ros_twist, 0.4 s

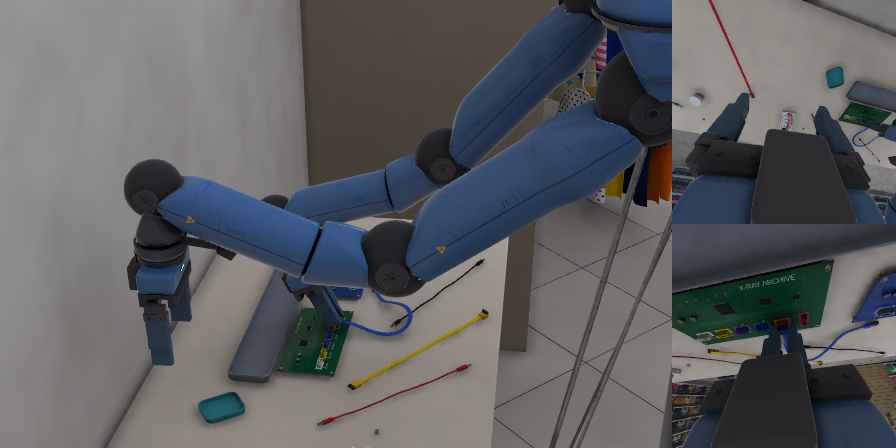R 497 -233 32, -43 4 -90, -9 -100 0, 13. L 668 194 280, 0 0 -100, 0 -100 0, 94. Base. Camera 300 1333 1083, 10 -87 -48, -99 -10 -3

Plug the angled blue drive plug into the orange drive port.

right_twist: {linear: {x: 0.001, y: 0.000, z: 0.028}, angular: {x: 0.00, y: 0.01, z: 0.00}}
right_gripper: {position: 0.028}
left_twist: {linear: {x: 0.000, y: 0.000, z: 0.000}, angular: {x: 0.00, y: 0.00, z: 0.00}}
left_gripper: {position: 0.094}
cmd_vel: {linear: {x: 0.000, y: 0.000}, angular: {z: 0.000}}
